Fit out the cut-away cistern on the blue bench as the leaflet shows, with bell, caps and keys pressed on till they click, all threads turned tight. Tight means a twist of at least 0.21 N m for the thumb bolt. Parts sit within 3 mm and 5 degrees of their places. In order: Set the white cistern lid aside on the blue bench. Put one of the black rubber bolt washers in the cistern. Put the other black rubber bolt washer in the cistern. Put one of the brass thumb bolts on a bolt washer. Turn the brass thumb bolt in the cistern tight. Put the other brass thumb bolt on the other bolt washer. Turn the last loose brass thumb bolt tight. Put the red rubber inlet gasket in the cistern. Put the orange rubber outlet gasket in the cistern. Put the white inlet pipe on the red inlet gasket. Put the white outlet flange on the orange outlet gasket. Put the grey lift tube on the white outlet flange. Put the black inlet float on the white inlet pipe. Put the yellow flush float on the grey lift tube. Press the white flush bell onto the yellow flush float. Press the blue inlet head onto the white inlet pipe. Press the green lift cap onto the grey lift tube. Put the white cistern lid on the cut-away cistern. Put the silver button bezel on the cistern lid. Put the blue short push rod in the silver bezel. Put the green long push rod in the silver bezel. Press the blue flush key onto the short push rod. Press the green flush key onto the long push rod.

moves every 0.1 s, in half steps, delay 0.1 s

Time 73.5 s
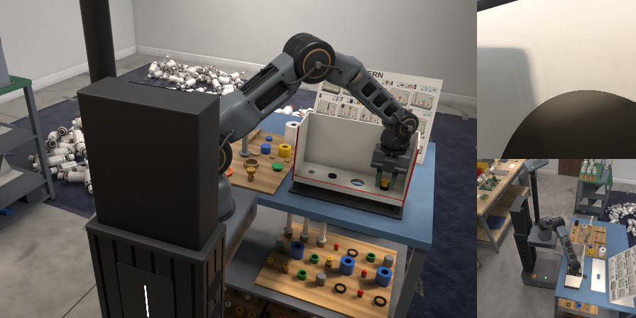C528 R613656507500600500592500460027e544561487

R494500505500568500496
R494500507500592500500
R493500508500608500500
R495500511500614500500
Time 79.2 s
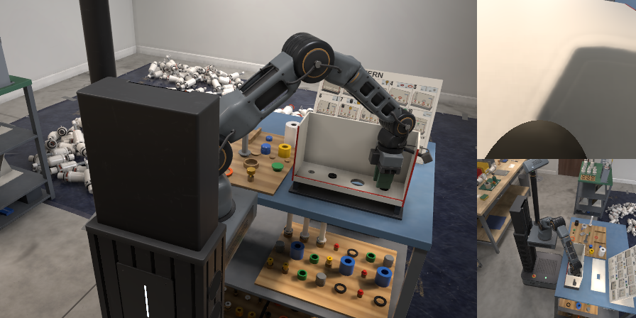C528 R611656509499600500484500401027e544561488

R499500504500528500500
hold
hold
R499500502500500500510
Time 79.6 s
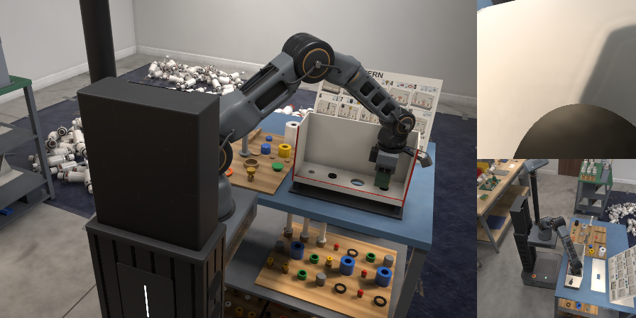C528 R612656510499600500463500407027e544561488

R499500502500500500506
R499500502501494498500
R498500499501480498500
R497498495500444500500
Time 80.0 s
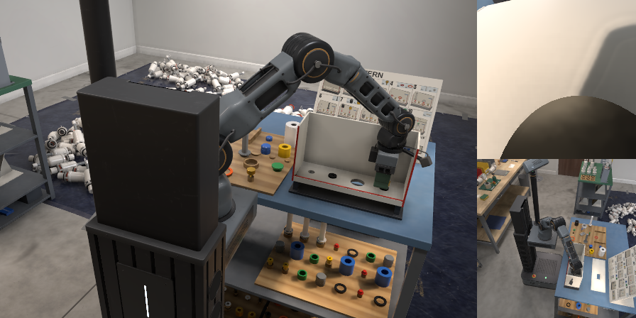C528 R611656510500600500465500406035e543561488

R500498492500410500500
R501500490500390500500
R503500490500386500500
R505500491499384502500
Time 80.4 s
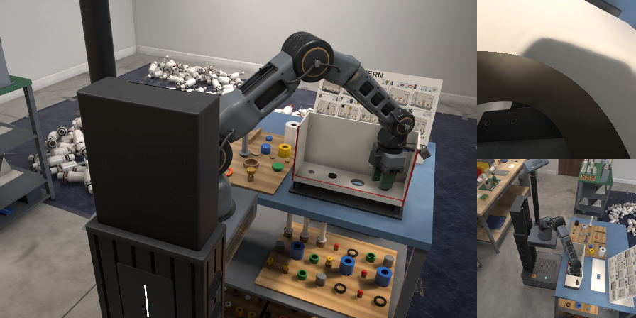C528 R611656508500600500529500404033e543560487

R505500491499390502490
R506500493500400500500
R506500495500418500500
R505500497500454500500
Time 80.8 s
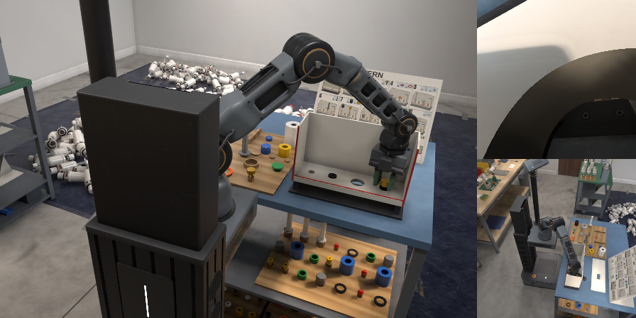C528 R613656507500600500587500450028e544561487

R500500500500494500500
R498500501500534500500
R495500503500568500496
R492500506500592500500
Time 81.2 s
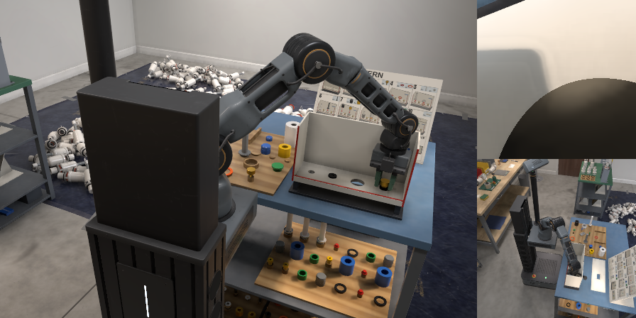C528 R613656507500600500585500447027e544561487

R493500508500608500500
R495500509500612500500
R497500512500614500500
R499500512498616499500
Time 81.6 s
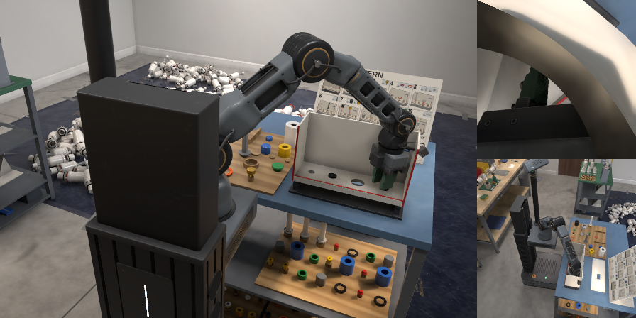C528 R612656508499600500524500403027e543560487

R499500510498608499510
R500500508500570500507
R499500504500526500500
R499500502500500500500
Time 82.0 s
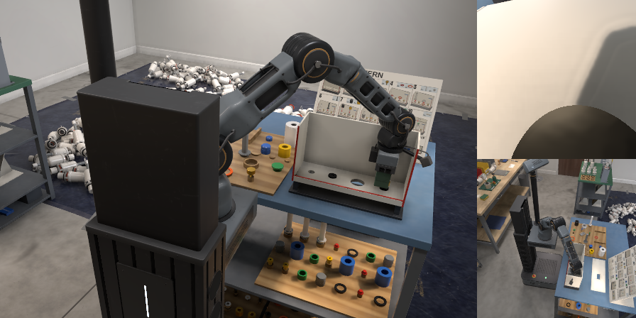C528 R612656510499600500463500407027e544561488

R498500499500482500500
R499500496500444500500
R498500491500408500500
R501500490500388500500
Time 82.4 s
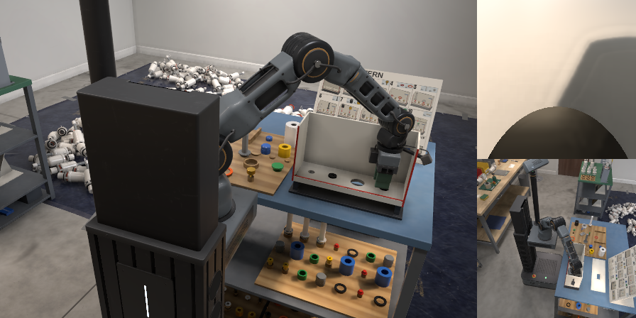C528 R611656510499600499489499401034e543561488

R503500490500386500500
R505500491500386500500
R505500491500388500490
R507500492499400502500
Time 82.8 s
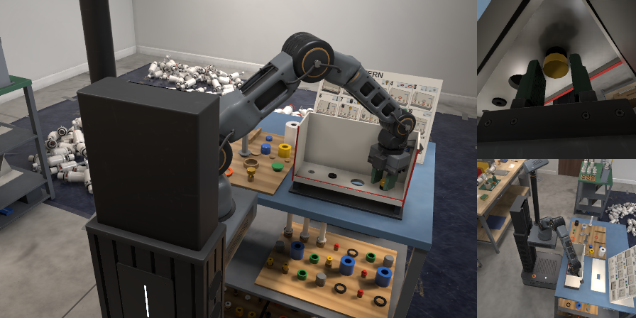C528 R612656508500600499565499424034e543560487

R507500496499418502500
R504500499500454500500
R500500500500494500500
R496500501500536500500
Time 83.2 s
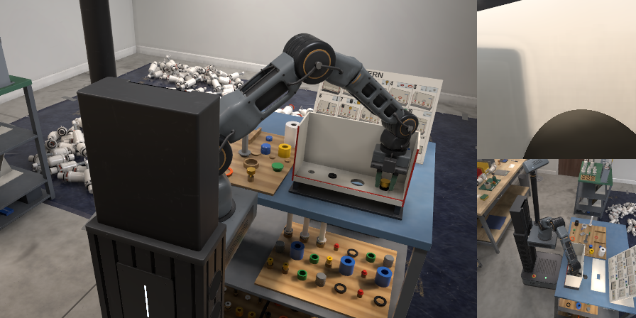C528 R613656507500600499592500461028e544561487

R493500502500568500500
R493500504500592500496
R492500506500606500500
R493500508500614500500
